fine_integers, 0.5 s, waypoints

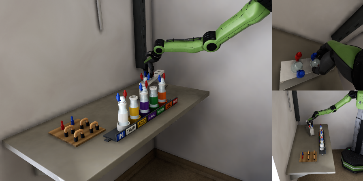R 544 -593 922, 0 0 -100, 29 -96 0, 37, tips 15 22 124, 24 74 125, 6 74 125, -10 40 65. Base. Camera 864 863 1344, -15 -93 -33, -98 17 -4
54380,-59278,92200,31078,4544,52,3674,1539,2217,12375,2377,7412,12502,606,7369,12465,-1001,4041,6527,0,0,0

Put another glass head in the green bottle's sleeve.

54388,-59281,92194,31083,4532,66,527,1594,3699,12188,2364,6258,12512,613,6265,12378,-1002,4047,6424,-9,0,6
